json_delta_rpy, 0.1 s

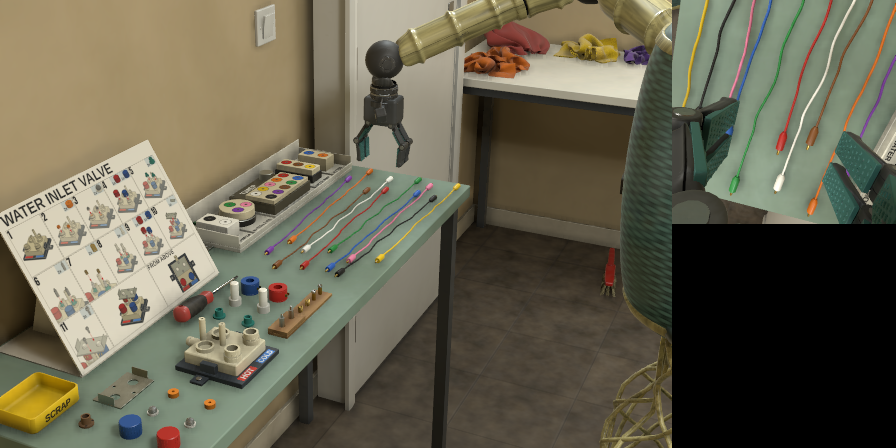R 808 -411 108, 0 0 -100, 100 1 0, 86. Base. Camera -23 1583 906, 39 -82 -41, -90 -43 0

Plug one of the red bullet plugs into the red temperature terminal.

{"arm": {"position": {"x": 1.3, "y": -0.8, "z": -11.9}, "grip": 0.41}}
